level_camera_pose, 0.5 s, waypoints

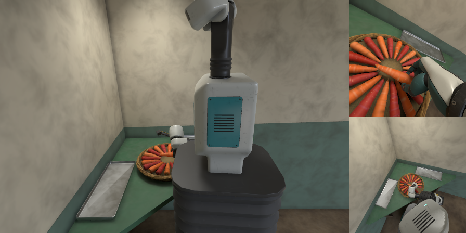R -25 612 1023, -14 99 4, 26 0 97, 14, tips 15 27 124, 15 66 125, 7 45 62, -10 42 56, -22 42 51. Base. Camera 717, -2 34 94, 100 5 0
R494653506486599504526500597014t500500500i500500500m500500500r500500500l500500500 B500500500

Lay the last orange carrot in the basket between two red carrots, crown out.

R518656506487599505533500594000t502518494i503481494m500500501l501499500
